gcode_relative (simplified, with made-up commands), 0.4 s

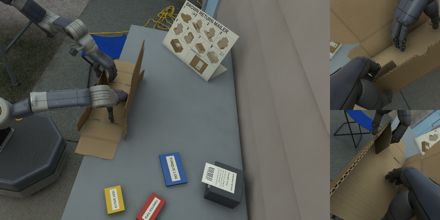R 632 -44 835, 15 1 -99, 4 100 2, 96, tips 16 -12 122, 22 105 124, 4 106 125, -12 107 122, -28 104 103. L 541 102 848, 4 -14 -99, -100 7 -5, 18, tips 14 -33 122, 21 -64 124, 4 -67 124, -12 -68 122, -28 -70 109. Base. Camera 793 -675 1663, 4 63 -77, 98 12 15

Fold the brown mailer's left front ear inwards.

T1 G91 G1 X0.0 Y0.0 Z0.0 A0.0 B0.0 C0.0 S88.3
T2 G91 G1 X-1.8 Y-2.8 Z0.8 A0.6 B0.5 C-2.5 S0.0
T2 M100 (thumb) 0.3 -9.3 -3.9
T2 M100 (index) 0.0 9.1 -2.2
T2 M100 (middle) 0.0 7.4 -1.0
T2 M100 (ring) 0.0 4.8 0.0
T2 M100 (little) 0.0 4.7 0.0
